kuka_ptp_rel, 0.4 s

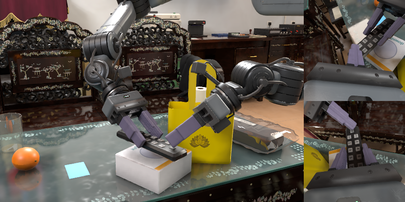R joints 62 47 -88 72 -35 35 -143, 562 -181 114, 12 82 -56, 99 -14 1, 46. L joints 12 -8 -26 87 -14 -47 156, 574 -105 132, 62 -53 -59, -78 -53 -34, 0. Torso joints 314. Base. Camera 1077 217 386, -77 -58 -28, -60 80 0

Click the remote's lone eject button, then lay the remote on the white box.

R: PTP_REL {A1 -0.03, A2 0.02, A3 0.01, A4 0.06, A5 0.02, A6 -0.03, A7 0.02}
R: GRIP(35.5)
L: PTP_REL {A1 -0.13, A2 -0.02, A3 -0.08, A4 -0.74, A5 0.35, A6 0.79, A7 -0.39}
L: GRIP(0.4)
